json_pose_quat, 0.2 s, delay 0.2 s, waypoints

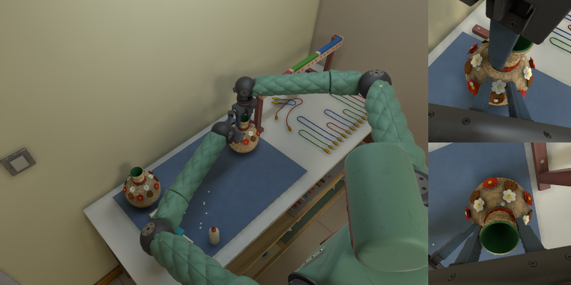R 814 -389 967, 0 0 -100, -6 -100 0, 54. L 796 -336 933, 20 -67 -72, -96 -29 0, 26. Base. Camera 53 427 2083, 51 -42 -75, -67 -74 -4
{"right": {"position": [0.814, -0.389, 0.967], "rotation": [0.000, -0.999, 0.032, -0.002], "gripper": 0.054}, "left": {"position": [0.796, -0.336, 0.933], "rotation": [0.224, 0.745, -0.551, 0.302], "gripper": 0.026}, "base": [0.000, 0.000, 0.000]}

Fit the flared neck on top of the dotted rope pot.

{"right": {"position": [0.813, -0.389, 0.962], "rotation": [0.001, -1.000, 0.031, 0.000], "gripper": 0.048}, "left": {"position": [0.796, -0.335, 0.933], "rotation": [0.225, 0.743, -0.554, 0.302], "gripper": 0.022}, "base": [0.000, 0.000, -0.001]}
